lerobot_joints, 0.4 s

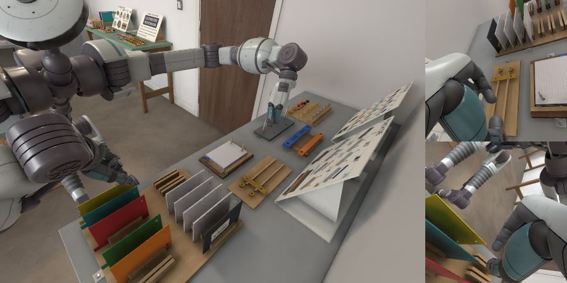R joints 112 46 -59 120 -54 87 77, 544 -46 159, 20 50 -85, -97 21 -10, 4, tips 21 41 153, 24 76 155, 9 54 92. L joints 130 75 -81 87 120 -80 -54, 713 488 161, 0 0 -100, -38 93 0, 12, tips 24 -35 133, 26 -81 135, 8 -54 93. Torso joints 273. Base. Camera 948 -196 584, -47 63 -62, 77 64 6
{"right_j1.pos": 111.7, "right_j2.pos": 46.2, "right_j3.pos": -59.0, "right_j4.pos": 119.5, "right_j5.pos": -54.1, "right_j6.pos": 87.4, "right_j7.pos": 77.2, "right_grip.pos": 4, "right_thumb_x.pos": 21.0, "right_thumb_y.pos": 40.5, "right_thumb_z.pos": 153.0, "right_index_x.pos": 23.6, "right_index_y.pos": 76.5, "right_index_z.pos": 154.6, "right_middle_x.pos": 9.0, "right_middle_y.pos": 54.2, "right_middle_z.pos": 92.5, "left_j1.pos": 129.9, "left_j2.pos": 74.7, "left_j3.pos": -80.8, "left_j4.pos": 87.5, "left_j5.pos": 120.3, "left_j6.pos": -80.4, "left_j7.pos": -54.3, "left_grip.pos": 10, "left_thumb_x.pos": 24.3, "left_thumb_y.pos": -35.1, "left_thumb_z.pos": 133.3, "left_index_x.pos": 26.2, "left_index_y.pos": -81.0, "left_index_z.pos": 135.4, "left_middle_x.pos": 8.3, "left_middle_y.pos": -54.1, "left_middle_z.pos": 92.6, "t1.pos": 273.5, "forward.pos": 0.0, "left.pos": 0.0, "turn_left.pos": 0.0}

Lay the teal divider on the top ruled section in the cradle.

{"right_j1.pos": 107.3, "right_j2.pos": 55.0, "right_j3.pos": -57.2, "right_j4.pos": 114.7, "right_j5.pos": -41.7, "right_j6.pos": 92.1, "right_j7.pos": 73.0, "right_grip.pos": 4, "right_thumb_x.pos": 20.9, "right_thumb_y.pos": 40.4, "right_thumb_z.pos": 153.4, "right_index_x.pos": 23.5, "right_index_y.pos": 76.6, "right_index_z.pos": 154.4, "right_middle_x.pos": 9.0, "right_middle_y.pos": 54.3, "right_middle_z.pos": 92.5, "left_j1.pos": 130.0, "left_j2.pos": 74.7, "left_j3.pos": -80.8, "left_j4.pos": 87.4, "left_j5.pos": 120.3, "left_j6.pos": -80.5, "left_j7.pos": -54.3, "left_grip.pos": 10, "left_thumb_x.pos": 24.4, "left_thumb_y.pos": -34.7, "left_thumb_z.pos": 133.3, "left_index_x.pos": 26.2, "left_index_y.pos": -81.0, "left_index_z.pos": 135.5, "left_middle_x.pos": 8.4, "left_middle_y.pos": -54.7, "left_middle_z.pos": 91.8, "t1.pos": 272.5, "forward.pos": 0.1, "left.pos": 0.2, "turn_left.pos": 0.0}
